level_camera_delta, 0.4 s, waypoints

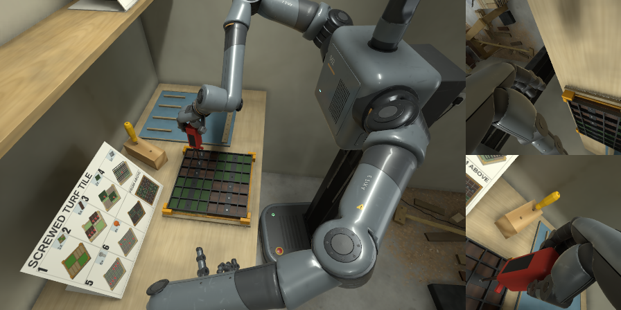R -149 623 633, 10 97 24, -95 2 32, 35, tips 18 20 123, 26 72 125, 6 71 124, -14 43 57. L -48 689 192, -1 24 97, -77 -63 14, 94, tips 17 8 123, 29 -101 125, 6 -103 125, -13 -40 67. Base. Camera 1726, 0 77 63, 100 0 0

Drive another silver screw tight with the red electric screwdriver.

R500506500500500500485t505549478i498475491m500475489r500499501 L500500500500500500501t500500500i500499500m500500500r500500500 B500500500
